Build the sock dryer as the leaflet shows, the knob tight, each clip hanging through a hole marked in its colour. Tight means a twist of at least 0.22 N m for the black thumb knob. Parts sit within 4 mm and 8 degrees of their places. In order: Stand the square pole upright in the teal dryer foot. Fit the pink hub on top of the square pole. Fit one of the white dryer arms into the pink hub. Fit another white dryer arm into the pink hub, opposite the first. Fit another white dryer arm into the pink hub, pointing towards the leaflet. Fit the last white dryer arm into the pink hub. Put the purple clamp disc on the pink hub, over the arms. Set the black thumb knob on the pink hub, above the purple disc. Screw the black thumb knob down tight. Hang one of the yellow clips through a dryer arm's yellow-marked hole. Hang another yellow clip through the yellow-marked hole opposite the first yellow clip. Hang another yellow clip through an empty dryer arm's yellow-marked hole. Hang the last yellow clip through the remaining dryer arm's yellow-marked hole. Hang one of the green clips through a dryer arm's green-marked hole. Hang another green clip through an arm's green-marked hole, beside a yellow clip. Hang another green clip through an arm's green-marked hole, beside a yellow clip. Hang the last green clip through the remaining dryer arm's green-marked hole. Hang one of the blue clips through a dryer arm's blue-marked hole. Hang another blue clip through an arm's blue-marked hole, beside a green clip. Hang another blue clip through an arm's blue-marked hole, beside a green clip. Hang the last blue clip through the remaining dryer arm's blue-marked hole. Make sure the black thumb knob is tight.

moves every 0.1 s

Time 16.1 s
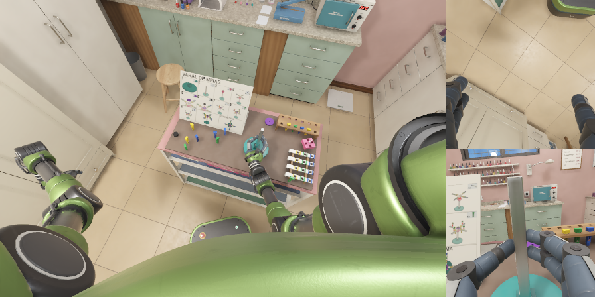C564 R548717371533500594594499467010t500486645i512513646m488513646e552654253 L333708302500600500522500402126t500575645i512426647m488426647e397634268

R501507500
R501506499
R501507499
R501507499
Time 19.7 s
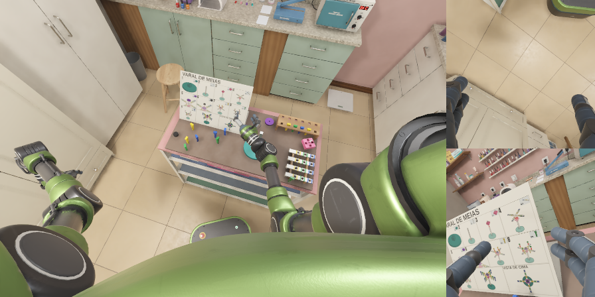C564 R531693392495523597592539496076t500453645i512546647m488546647e552654257 L333708302500600500522500402126t500575645i512426647m488426647e397634268

R564468527490508509500
R569476522488509508500
R572485516485510508500
R574493511482511507500
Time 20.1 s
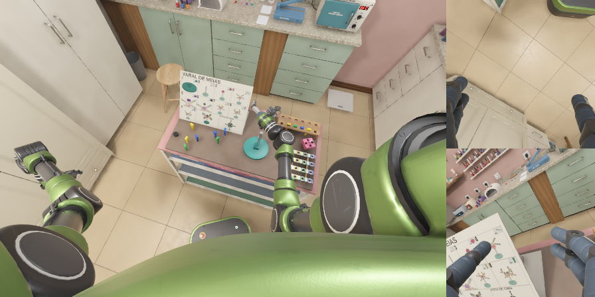C564 R552685400501536593587545482076t500453645i512546647m488546647e552654261 L333708302500600500522500402126t500575645i512426647m488426647e397634268

R573503505480512507500
R570511499479513507500
R565518495479514507500
R560523491479515507500
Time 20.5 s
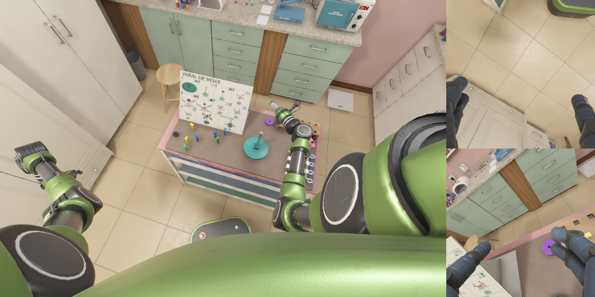C564 R574689400509556582580545460076t500453645i512546647m488546647e554654265 L333708301500600500522500402126t500575645i512426647m488426647e397634268

R555526489479515507500
R551529486479515507500
R547530484479515507500
R545532483479516507500
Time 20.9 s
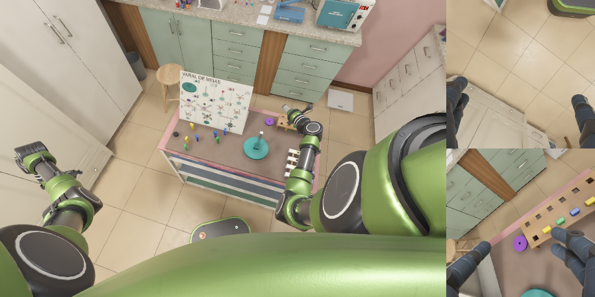C564 R590699395516574565568539438076t500453645i512546647m488546647e557653270 L333708301500600500522500402126t500575645i512426647m488426647e397634268

R542532482480517506500
R540533481480517506500
R539532479481517505500
R538532479481518505500
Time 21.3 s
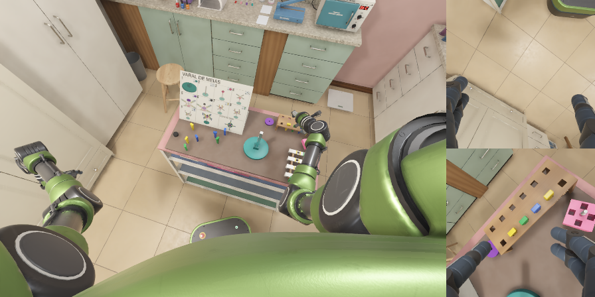C564 R603710389520587544553528420076t500453645i512546647m488546647e560652274 L333708301500600500522500402126t500575645i512426647m488426647e397634268

R538531478482518504500
R537530479482519504500
R538529478483520503500
R538526479484520502500
